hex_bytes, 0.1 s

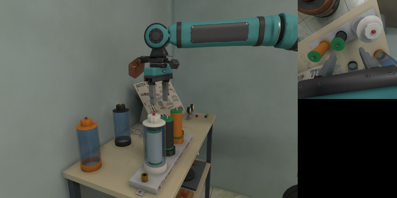R 34 165 690, 0 100 0, -66 0 -75, 62. Camera 421, -1 23 97, 100 3 0

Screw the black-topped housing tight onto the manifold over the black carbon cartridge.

7447A880B7F57FA60F709
